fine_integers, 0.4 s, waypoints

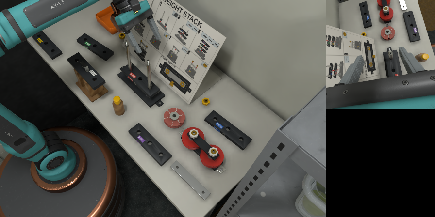R 418 -331 266, -22 -59 -78, -93 37 -2, 76. Camera -195 -677 1001, 47 22 -85, 43 -91 0
41814,-33149,26624,14173,-21070,5185,7575

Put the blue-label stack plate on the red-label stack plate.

39538,-49010,22802,14753,-21439,4752,7575
